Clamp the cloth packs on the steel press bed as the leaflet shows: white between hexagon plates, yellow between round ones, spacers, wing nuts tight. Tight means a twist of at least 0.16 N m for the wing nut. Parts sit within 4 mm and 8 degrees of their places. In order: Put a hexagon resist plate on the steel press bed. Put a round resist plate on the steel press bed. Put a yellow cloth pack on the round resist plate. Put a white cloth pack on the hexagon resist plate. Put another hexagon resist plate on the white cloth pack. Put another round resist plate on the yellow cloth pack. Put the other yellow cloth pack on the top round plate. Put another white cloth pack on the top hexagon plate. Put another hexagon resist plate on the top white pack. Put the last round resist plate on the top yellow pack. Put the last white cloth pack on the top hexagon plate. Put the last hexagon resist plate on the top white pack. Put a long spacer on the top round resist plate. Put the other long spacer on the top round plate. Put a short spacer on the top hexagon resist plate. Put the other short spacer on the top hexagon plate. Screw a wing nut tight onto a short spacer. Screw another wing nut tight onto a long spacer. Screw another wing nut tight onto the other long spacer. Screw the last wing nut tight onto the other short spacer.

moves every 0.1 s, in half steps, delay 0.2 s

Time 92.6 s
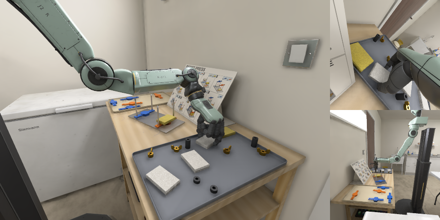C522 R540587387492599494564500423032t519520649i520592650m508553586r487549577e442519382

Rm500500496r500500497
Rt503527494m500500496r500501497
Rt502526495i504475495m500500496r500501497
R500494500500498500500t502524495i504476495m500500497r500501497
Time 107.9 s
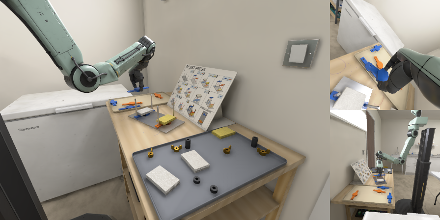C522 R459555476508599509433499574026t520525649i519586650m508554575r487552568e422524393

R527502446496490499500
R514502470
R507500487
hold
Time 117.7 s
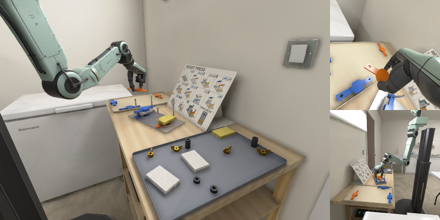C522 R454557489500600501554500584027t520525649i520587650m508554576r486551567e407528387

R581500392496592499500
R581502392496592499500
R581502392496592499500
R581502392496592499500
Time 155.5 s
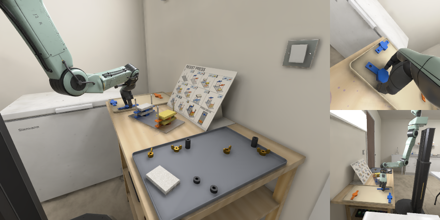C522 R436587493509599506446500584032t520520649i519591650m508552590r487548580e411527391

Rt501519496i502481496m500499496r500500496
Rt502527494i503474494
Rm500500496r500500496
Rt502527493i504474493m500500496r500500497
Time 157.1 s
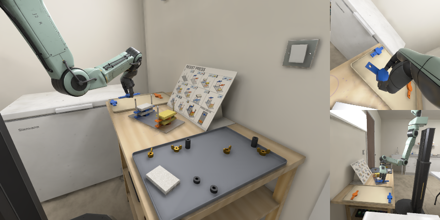C522 R442564485509599508439499579025t519526648i519587650m508554576r487551568e413527390

R576472416498486500500
R571490421496486501500
R560500435496488501500
R544502454498492500500
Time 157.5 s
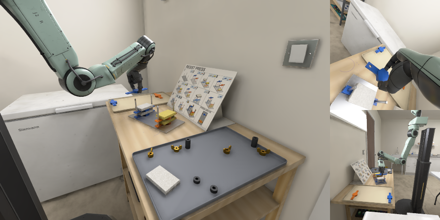C522 R456555470508599509432499573025t519526648i519587650m508554575r487551567e420526388

R526502473
R511500488
R503500496
hold
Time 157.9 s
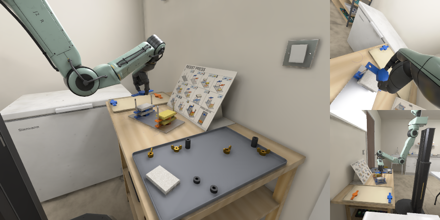C522 R467555459507599509427499569025t519526648i519587650m508554575r487551567e424525386

R500500500498498500500
hold
hold
hold
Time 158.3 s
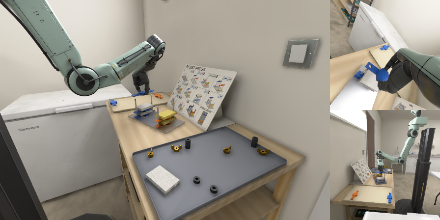C522 R467555459507599508427500568025t519526648i519587650m508554575r487551567e425525387

R500510500
R502520500
R502518500
R500510498
R500508500
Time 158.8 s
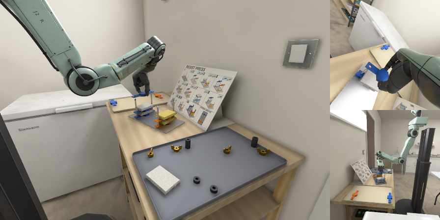C522 R467557459507599508427500568025t519526648i519587650m508554575r487551567e424525387

R500510500
R500508500
R500506500
R500504500
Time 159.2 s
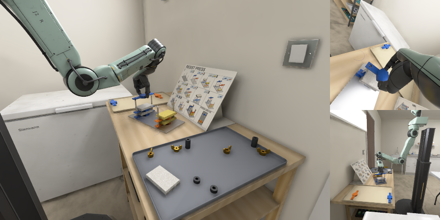C522 R467559459507599508427500568025t519526648i519587650m508554575r487551567e424525386

hold
hold
hold
R500522500
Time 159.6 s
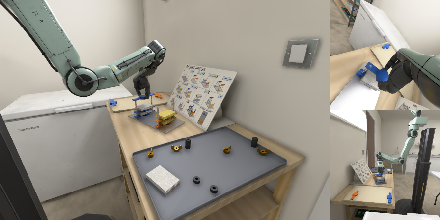C522 R467561459507599508427500568025t519526648i519587650m508554575r487551567e424525386

R500544500
R500546500
R500536500
R500526498
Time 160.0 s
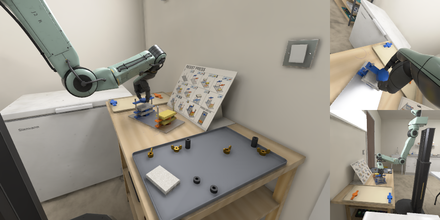C522 R467566459507599507427500568025t519526648i519587650m508554575r487551567e423526385

R498516498
R498508500
hold
R500500500
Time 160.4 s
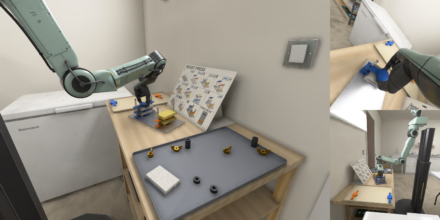C522 R467572459507599508427500568025t519526648i519587650m508554575r487551567e422526385

hold
Rt501520496i503480496r500501500
Rt500507499i501493499
R500498500t500499500i500501500r500499500
Rr500499500
hold
Rt500499500i500501500
Rt500497500i500502500
Rt500493500i500507500m500499504r500499504
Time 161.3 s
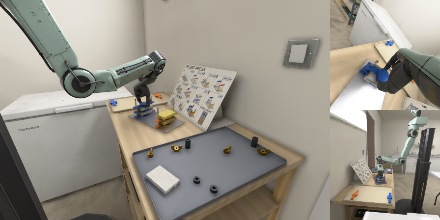C522 R467572459507599508427500568029t519523649i519589650m508554575r487550567e422526385

Rt500492500i500508500m500499507r500499506
R500496500i500505500m500500507r500498507
R502472502500504500500i500502500m500500507r500499507
R503440507500512502500m500500507r500500506
R506420530497530504500r500500504
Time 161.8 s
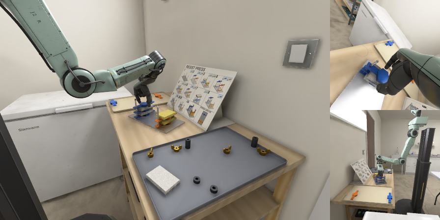C522 R467571459507599508427500568040t519516649i519597650m508553582r487549573e422526385

R510416559495550505500m500500503
R517428589494562509500r500500501
R522448611496568509500t500501500m500500501
R526460622498568510500
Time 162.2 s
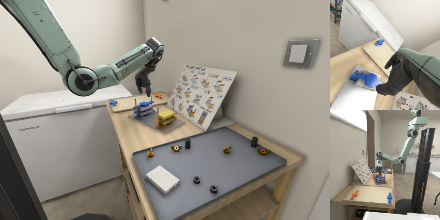C522 R468558464507600505439500580041t519514649i519597650m508553588r487548579e424525388

R525464626500570508500
R524466623503570507500
R523466619505568507500
R523466617505566507500
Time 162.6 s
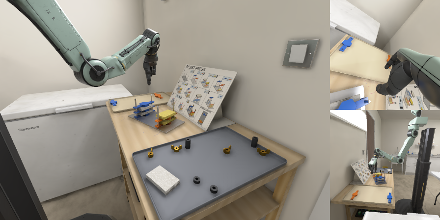C522 R473546491499600499493501600040t519515649i519597650m508553589r487549580e429519401

R524468615505564505500
R524470611507562506500
R521470606507560504500
R518472600507558504500
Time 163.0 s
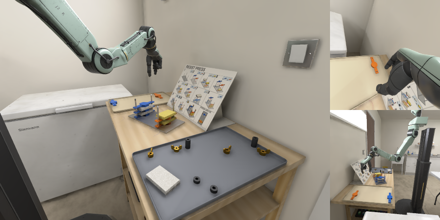C522 R478538517492600502543501590040t519515649i519597650m508553589r487549580e431510418

R515476587506550501500
R514484572506540501500
R514490564506536501500
R509508545504532499500
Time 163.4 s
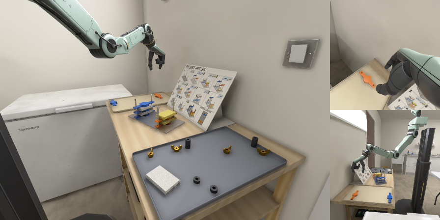C522 R482532540490599510576501565040t519515649i519597650m508553589r487549580e431495435

R503526523504524499500
R501526506502514498500
R502510500
hold
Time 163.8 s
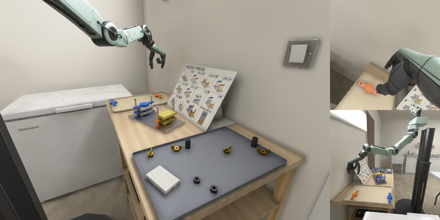C522 R483533550492598515589501545040t519515649i519597650m508553589r487549580e430484445

R500502498500500500500
hold
R500506500
R500516500e500516500
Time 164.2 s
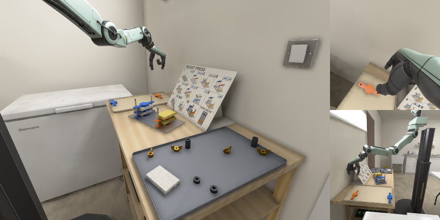C522 R484534550493598516590500543040t519515649i519597650m508553589r487549580e430484445

R500528500e500534500
R500540500e500544500
R500548500e500544500
R500554500e498544498
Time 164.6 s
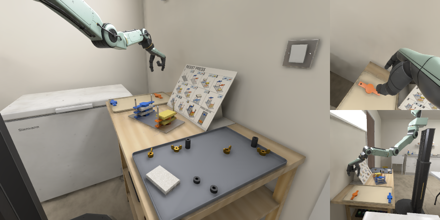C522 R484538550493598516590500543040t519515649i519597650m508553589r487549580e430488445

R500548500e500544500
R500544500e500544500
R500544498e500544500
R500542498e500542498
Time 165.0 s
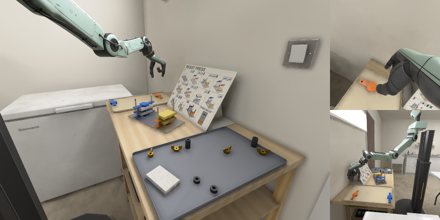C522 R484550551493598516590500543040t519515649i519597650m508553589r487549580e430497445

R500538500e500540500
R500538500e500540500
R500540500e500540500
R500538500e500540500
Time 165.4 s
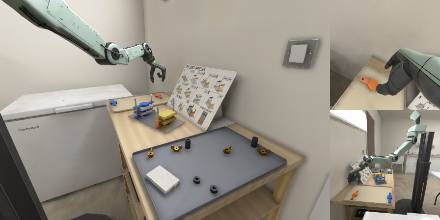C522 R484559550493598516590500543040t519515649i519597650m508553589r487549580e430507445

R500538500e500542500
R500540500e500542500
R500538500e500542500
R500530500e500542500
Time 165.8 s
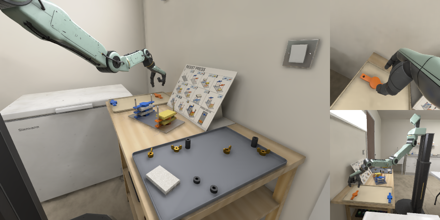C522 R484567550493598516590500543040t519515649i519597650m508553589r487549580e430516445

R500518500e500528500
hold
hold
R498502498
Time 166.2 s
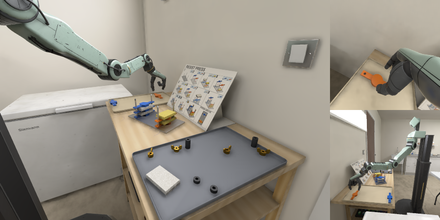C522 R484575551493598516590500543040t519515649i519597650m508553589r487549580e430524445

hold
hold
R500508502
R498516502
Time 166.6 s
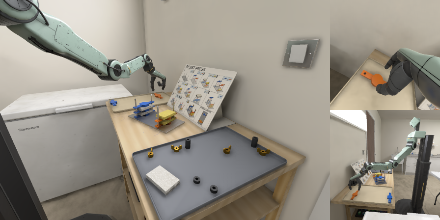C522 R484574550493598516590500543040t519515649i519597650m508553589r487549580e430524445

R498512500
R500504500
hold
R500500500
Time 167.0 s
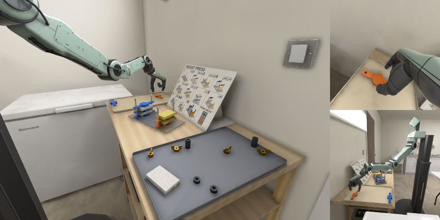C522 R483577551493598516590500543040t519515649i519597650m508553589r487549580e430524445

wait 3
R498516502
R497530505
R497530505
R497524505
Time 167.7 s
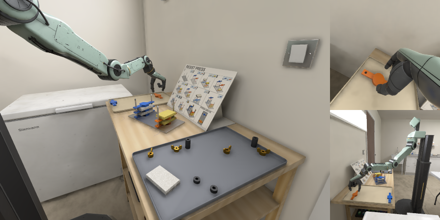C522 R483578551493598516590500543040t519515649i519597650m508553589r487549580e430524445

R498522502
R500520500
R502518500
R502514500
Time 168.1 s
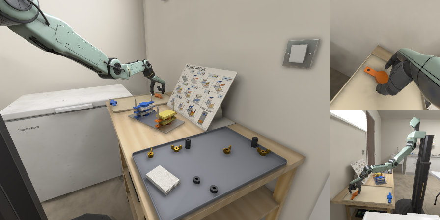C522 R482584552492598516590500543040t519515649i519597650m508553589r487549580e430522446

hold
R500502498
hold
hold
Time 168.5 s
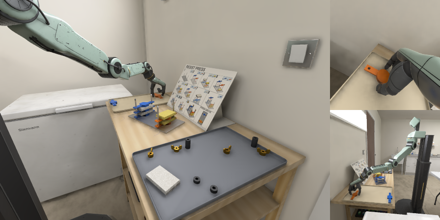C522 R483587552493598516590500543040t519515649i519597650m508553589r487549580e430521447

Rt500502500i500498500
Rt500505500i500495500
Rt500509500i500491500
Rt500511500i501490500
Rt500502500i501497500
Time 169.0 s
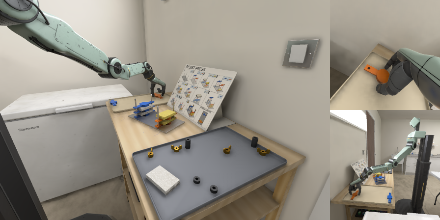C522 R483587552492598516590500543040t520515649i519596650m508553589r487549580e430522446

Rt500510499i501490499m500500498r500500498
Rt501520496i502481496m500499496r500500496
Rt502527494i503475494
Rm500500496r500500496
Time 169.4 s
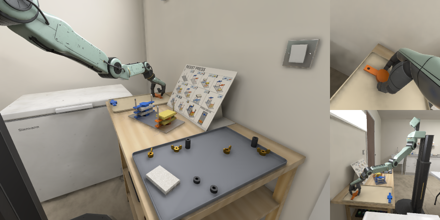C522 R483587552492598516590500543029t520522649i520588650m508553589r487549579e430522446

Rt502528493i504474493m500500496r500500497
Rm500500496r500500497
Rm500500496r500501497
Rm500500496r500501497
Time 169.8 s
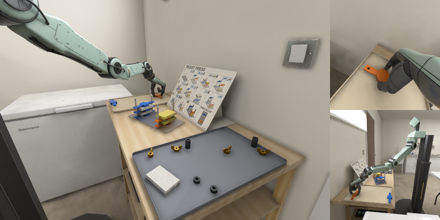C522 R483587552492598516590500543026t520524648i520586650m508552584r487549574e430522446

R500500500t502526494m500500496r500501497
R500494500e500492502
R500482500i504475494m500501498r500501498e500480502
R500468502e500466502
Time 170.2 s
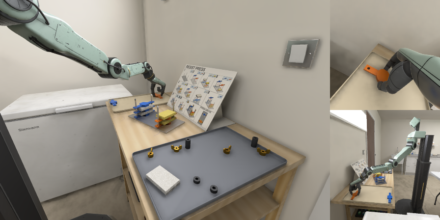C522 R483587552493598516590500543026t520524648i520587650m508552579r487550570e430522446

R498458500t502525494i503476494m500502499r500501498e500460502
R498448500t502524495m500501499r500501499e498458500
R500444498e498460500
R500450500i504477494e500458500
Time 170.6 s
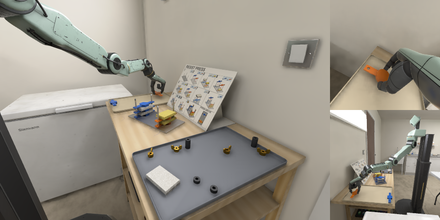C522 R483582552493598516590500543026t520524648i520587650m508553577r487551569e430515446

R500458500t502523495e500458502
R500460500e500458502
R500458498e500458500
R500456498e500456500
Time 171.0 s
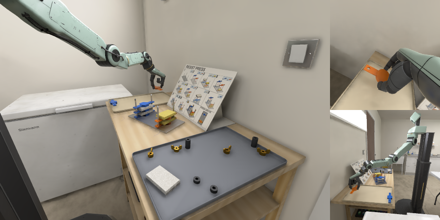C522 R483570552493598516590500543027t520524649i520587650m508554576r487551568e430506446

R500458500t502525494i503476494e500454502
R500458500e500456502
R500458500e500458500
R500458500e500458500
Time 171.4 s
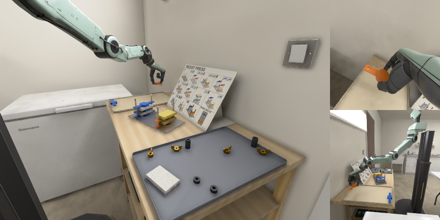C522 R483561552493598516590500543027t520524649i520587650m508554576r487551568e430497446

R500458500e500458500
R500460498e500458502
R500472498e500456502
R500486500e500472502
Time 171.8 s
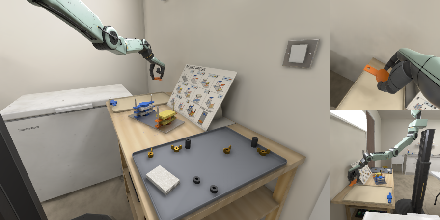C522 R483551552493598516590500543027t520524649i520587650m508554576r487551568e430487446

hold
hold
hold
hold
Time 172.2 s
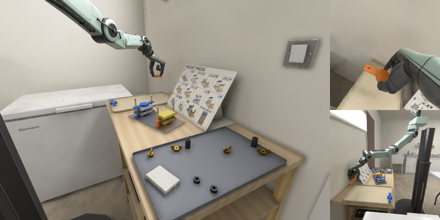C522 R483548552493598516590500543027t520524649i520587650m508554576r487551568e430481447

R503498474500508500500
R506500450500514500500
R507504434500518500500
R507504426500520500500t503524495i503477494
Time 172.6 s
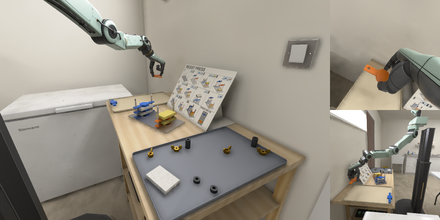C522 R483547550493598516591500541027t520524648i520587650m508554576r487551568e429484445

R508506420498522500500
R510506410498524500500
R512508392500530500500
R513510376498534502500
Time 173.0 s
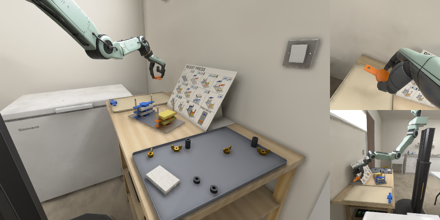C522 R484548537495598517596500529027t520524649i520587650m508554576r487551568e426499433

R514508372498536502500
R516508373498536500500
R516510373498536500500
R514508372498536502500
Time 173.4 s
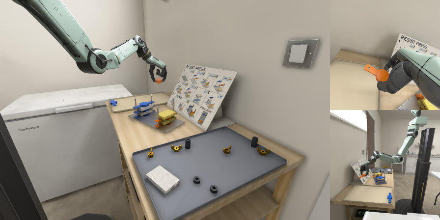C522 R487549513499598518600500506027t521524649i519586650m508554576r487551568e422513418

R514508372498536502500
R514508372498536500500
R514508372496536501500t501524495
R514508372496536501500
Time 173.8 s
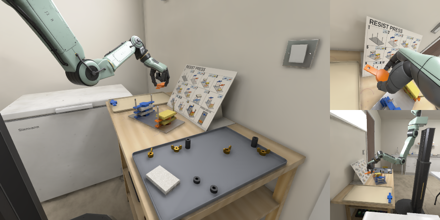C522 R491551481504598518597500476027t521524649i519586650m508554576r487551568e418521402

R514510372498536500500
R515510376498536500500
R513506386498532500500
R511504404498528502500
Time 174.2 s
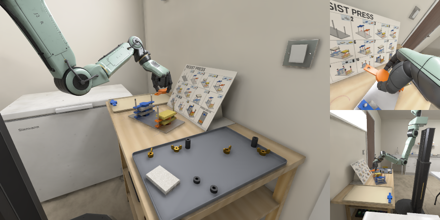C522 R494553457508598516589500454027t520524649i519586650m508554576r487551568e414527389

R508504430498522502500
R504504458498514500500
R502502480
R502500492
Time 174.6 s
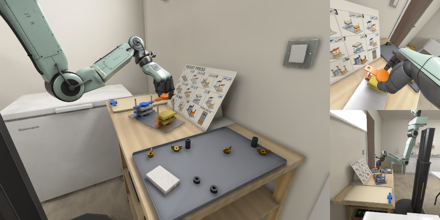C522 R497554434511598514576501435027t520524649i519586650m508554576r487551568e412529381

hold
R500500500498500500500
R500500500
hold
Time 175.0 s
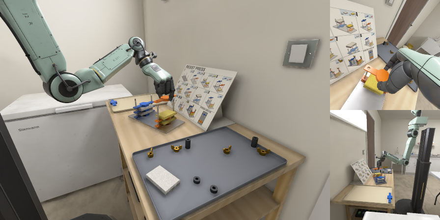C522 R498555430512598513573500432027t520524649i519586650m508554576r487551568e411529380

hold
R500510500
R500522500
R500520500
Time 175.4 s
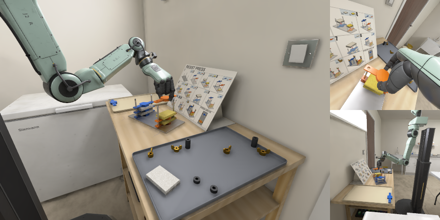C522 R498555430512598513573500432027t520524649i519586650m508554576r487551568e411529380

R500512500
R500508500
R500508498
R500508498
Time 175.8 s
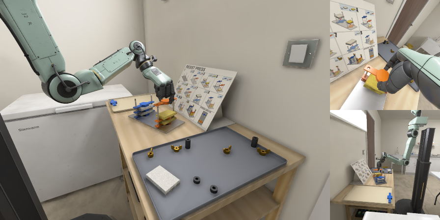C522 R498559430512598513573500432027t520524649i519586650m508554576r487551568e410529380

R500508500
hold
hold
Rt500524495
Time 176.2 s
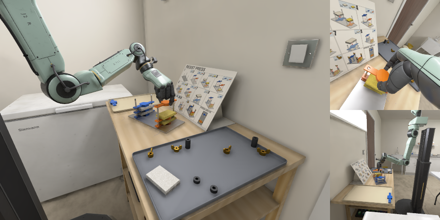C522 R498560430512598513573500432027t520524649i519586650m508554576r487551568e410529379

hold
R500504500
R500522500
R498542500
